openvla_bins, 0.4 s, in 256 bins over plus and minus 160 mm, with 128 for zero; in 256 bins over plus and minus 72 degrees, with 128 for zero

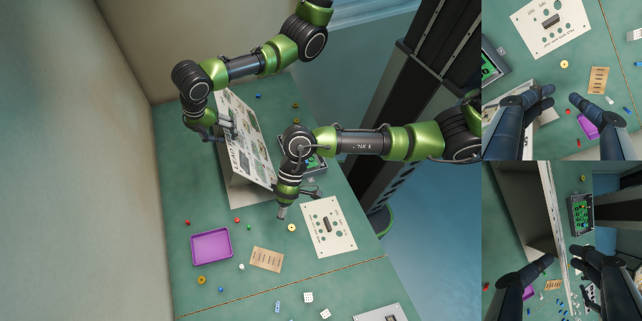R -43 -72 831, 57 37 73, 81 -40 -43, 23, tips 0 -21 145, 12 19 146, -12 20 146. L 129 131 798, 9 52 85, -35 82 -46, 20, tips 0 19 145, 12 -18 146, -12 -18 147. Base. Camera 926, -9 -52 -85

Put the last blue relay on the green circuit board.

108 115 103 128 128 128 48 128 128 128 128 128 128 128 128 128 128 128 128 128 128 128 42 128 128 128 128 128 128 128 128 128 128 128 128
